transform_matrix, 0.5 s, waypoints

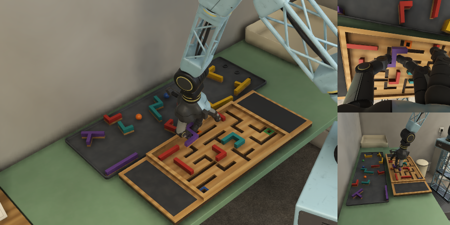R 626 -100 105, 14 -19 -97, -28 -95 14, 9, tips 0 -17 176, 30 101 173, 0 15 178, -30 101 174. Base. Camera -21 1083 1231, 42 -67 -61, -88 -48 -7
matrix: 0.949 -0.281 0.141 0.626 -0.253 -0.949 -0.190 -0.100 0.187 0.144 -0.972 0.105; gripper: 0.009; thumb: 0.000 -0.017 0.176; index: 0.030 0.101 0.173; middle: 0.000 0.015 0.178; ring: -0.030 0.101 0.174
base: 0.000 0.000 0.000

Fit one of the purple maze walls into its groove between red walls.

matrix: 0.925 -0.358 0.129 0.621 -0.329 -0.922 -0.204 -0.088 0.192 0.146 -0.970 0.099; gripper: 0.000; thumb: 0.000 -0.011 0.174; index: 0.030 0.100 0.174; middle: 0.000 0.007 0.176; ring: -0.030 0.101 0.173
